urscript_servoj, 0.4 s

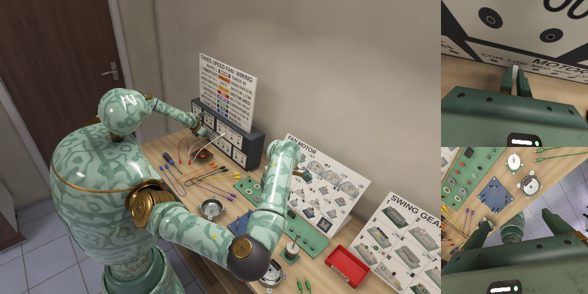R joints 151 73 -123 109 -117 129 -164, 401 -402 311, 0 1 -100, -47 -88 -1, 110. L joints 100 45 -120 80 69 -38 69, 670 331 57, 62 -1 -78, 0 -100 1, 11. Torso joints 307. Base. Camera -72 -697 932, 51 61 -60, 79 -62 4
servoj([2.6335, 1.2817, -2.1401, 1.9010, -2.0401, 2.2459, -2.8666]) # right
rq_move(0) # right
servoj([1.7372, 0.7862, -2.1021, 1.3889, 1.2036, -0.6601, 1.2110]) # left
rq_move(230) # left
set_torso([0.307])
set_base([0.000, 0.000, 0.0000])

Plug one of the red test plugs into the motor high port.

servoj([1.7922, 0.8603, -2.0931, 1.5182, 1.1883, -0.7272, 1.2503]) # left
rq_move(239) # left
set_base([0.000, 0.000, -0.0005])
